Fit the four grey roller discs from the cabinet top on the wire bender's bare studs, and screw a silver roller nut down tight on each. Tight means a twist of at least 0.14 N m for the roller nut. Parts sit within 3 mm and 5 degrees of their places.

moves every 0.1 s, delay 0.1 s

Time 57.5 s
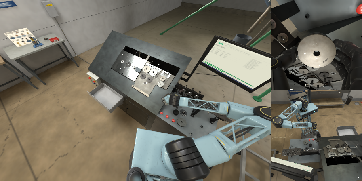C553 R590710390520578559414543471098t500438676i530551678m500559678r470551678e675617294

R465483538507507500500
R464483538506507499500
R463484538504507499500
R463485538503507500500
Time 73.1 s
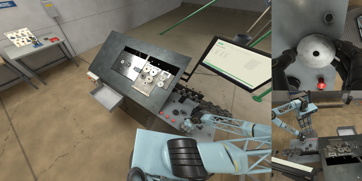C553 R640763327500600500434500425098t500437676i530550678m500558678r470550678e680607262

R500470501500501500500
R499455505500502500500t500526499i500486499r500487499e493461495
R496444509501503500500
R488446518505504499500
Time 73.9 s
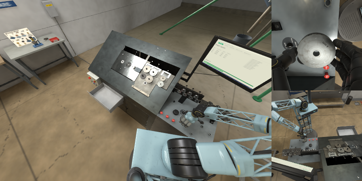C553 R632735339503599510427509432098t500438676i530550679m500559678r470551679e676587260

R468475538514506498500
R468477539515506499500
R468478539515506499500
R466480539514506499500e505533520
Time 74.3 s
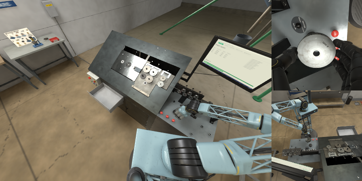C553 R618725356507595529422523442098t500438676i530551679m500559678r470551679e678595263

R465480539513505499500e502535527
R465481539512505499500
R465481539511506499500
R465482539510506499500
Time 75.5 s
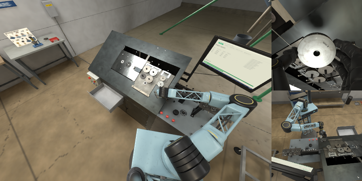C553 R572706408523577559412542479098t500439676i530551679m500560678r470551679e661626323

R462486538503506499500
R461486538503506499500
R461486539503506500500
R462487538502506500500
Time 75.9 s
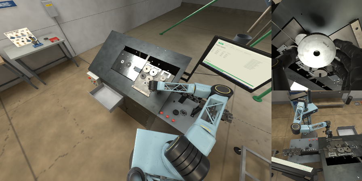C553 R556701425529575560411543489098t500439676i530551679m500560678r470551679e643628344

R462487538502506499500
R462487539503506499500
R462488539503506500500
R463489540503505500500
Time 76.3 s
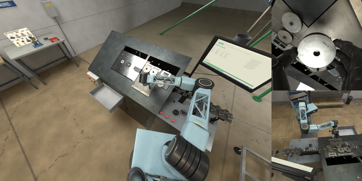C553 R539698442535573558410544499098t500439676i530551679m500560678r470551679e622629360

R464490540503505499500
R465493540503505499500
R468496538503505500500
R476502533503504500500
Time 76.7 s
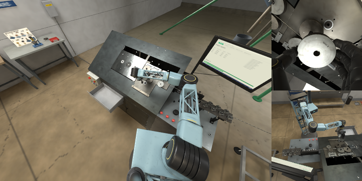C553 R523696460541572556411544508098t500439676i530551679m500560678r470552679e599630371

R484507528503502500500
R494512520
R500513513
R503507505502499500500
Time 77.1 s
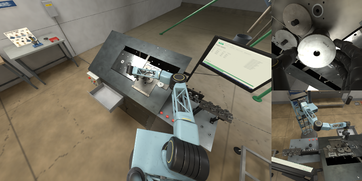C553 R515701473544571556411544514098t500439676i530551679m500560678r470552679e584633375

hold
hold
hold
R501496499
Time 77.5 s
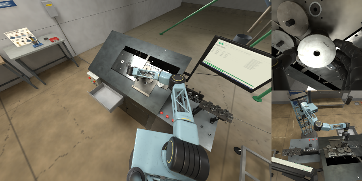C553 R515704475543570557411544514098t500439676i530551679m500560678r470552679e583635375

hold
hold
R501495498
hold
hold
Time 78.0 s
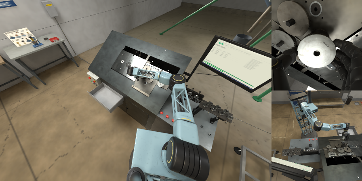C553 R516704475543570557411544514098t500439676i530551679m500560678r470552679e584635375

hold
R501501500
R503506502500501501500
R503506503
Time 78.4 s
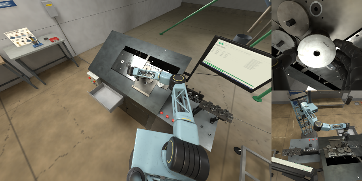C553 R516704475543570557411544514098t500439676i530551679m500560678r470552679e584635375

R501501502500500500500
R501497500
R502495500
R502495501
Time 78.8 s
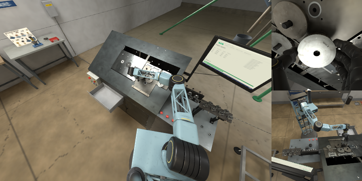C553 R517707476543571556411543514098t500439676i530551679m500560678r470552679e583637375

R502495501499500501500
R502495501495500504500
R503493502490500508500
R503493503487500511500
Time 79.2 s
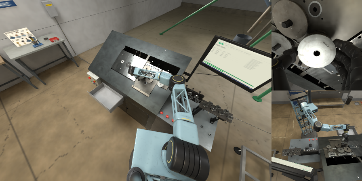C553 R518707477541574553410541512098t500439676i530552679m500560678r470552679e584637375

R503494503488500511500
R502496501493500506500
R501498500
hold
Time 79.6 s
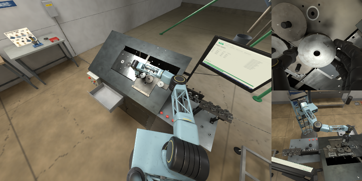C553 R519707478531586540405531506098t500439676i530552679m500560678r470552679e585637375

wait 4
R499495498
hold
hold
R499495498
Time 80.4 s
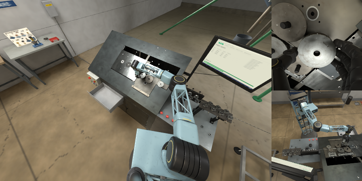C553 R519708479531586540405531506098t500439676i530552679m500560678r470552679e585637375

hold
R500496498
R502502501
R504508504
R505511506
R505510505
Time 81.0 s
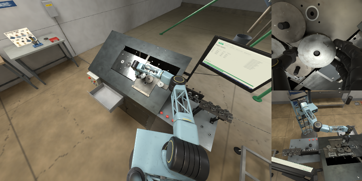C553 R520710480530586540405531506098t500439676i530552679m500560678r470552679e585639375

R504506504
R503503502
R501500501
R500498500
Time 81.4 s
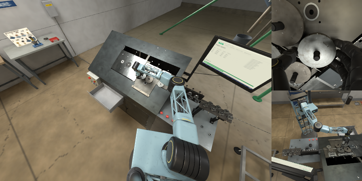C553 R522716482531586540405531506098t500439676i530552679m500560678r470552679e584641375

R500497499
hold
hold
R500499499500500500500t500512500i500492499m500493500r500493499
Rt500499500i500499500m500499500r500499500
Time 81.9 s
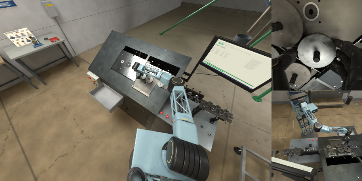C553 R522716483530587540405530506098t500439676i530552679m500560678r470552679e584641375

Ri500501500m500501500r500501500
hold
Rt500500501i500501500m500501500r500501500
Rt500499500i500501500m500501500r500501500
Rt500496500i500504500m500505500r500505500
Rt500496499i500505500
Rt500497500m500502500
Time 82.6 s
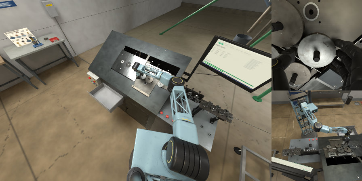C553 R522716483530586540405531506106t500435676i530556679m500564678r470556679e583641375

Rt500501500i500506500r500505500
Ri500504500m500498500
Rt500502500m500497500
Rm500497500
R500499500
R500498499
hold
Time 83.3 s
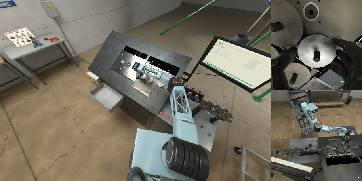C553 R522716483530586540405531506105t500435676i530561679m500563678r470562679e583641375

R500498499
hold
Rm500499500
R500500500
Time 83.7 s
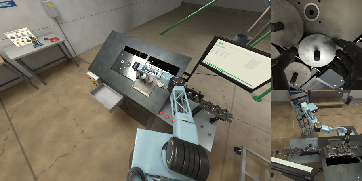C553 R522716483530586540405531506104t500435676i530561679m500563678r470562679e584641375

hold
hold
hold
R500500500
R500501501
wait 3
R498491496
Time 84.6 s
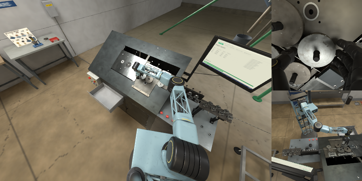C553 R521716483530586540405531506104t500435676i530561679m500562678r470562679e583641375

R494482491e505495499
R491472487
R490470486
R493480492
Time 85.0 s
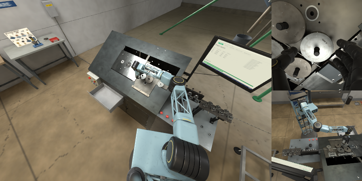C553 R519710479530586540405530506104t500435676i530561679m500562678r470562679e585639375

R497494497
R500500500
hold
Ri500501499
